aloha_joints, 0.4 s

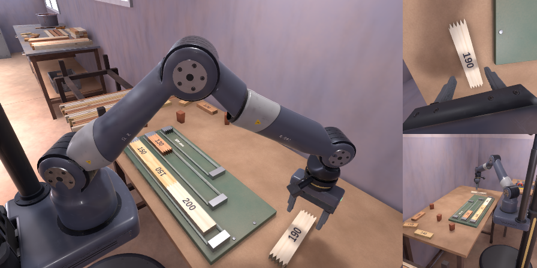R joints 40 55 58 0 67 132, 508 -373 84, 0 -1 -100, -15 99 -1, 68. Torso joints 526. Base. Camera 41 -514 590, 52 66 -54, 80 -60 2
[0.692, 0.959, 1.009, -0.006, 1.163, 2.297, 0.62, 0.526, 0.000, 0.000, 0.000]

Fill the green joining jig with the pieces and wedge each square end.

[0.685, 1.007, 1.017, -0.006, 1.107, 2.296, 0.62, 0.526, 0.000, 0.000, 0.000]
